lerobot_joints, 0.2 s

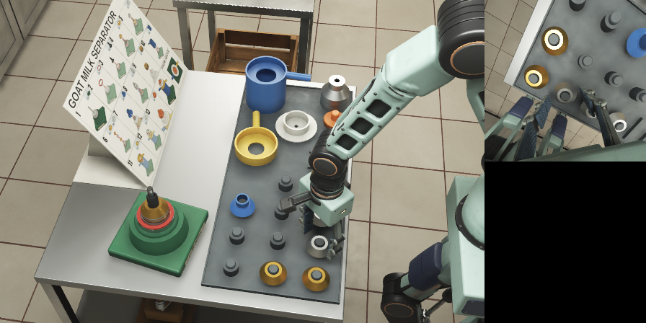R joints -16 23 -17 137 17 23 -62, 353 3 911, -1 0 -100, 72 -69 -1, 69. Torso joints 411. Base. Camera 391 712 2028, 11 -62 -78, -99 -16 -2
{"j1.pos": -16.0, "j2.pos": 23.3, "j3.pos": -16.9, "j4.pos": 136.6, "j5.pos": 17.3, "j6.pos": 22.6, "j7.pos": -61.7, "grip.pos": 50, "t1.pos": 411.0, "forward.pos": 0.0, "left.pos": 0.0, "turn_left.pos": 0.0}

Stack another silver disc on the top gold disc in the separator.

{"j1.pos": -14.4, "j2.pos": 25.3, "j3.pos": -15.0, "j4.pos": 137.0, "j5.pos": 19.0, "j6.pos": 19.7, "j7.pos": -62.7, "grip.pos": 50, "t1.pos": 411.0, "forward.pos": -0.2, "left.pos": -0.1, "turn_left.pos": 0.0}
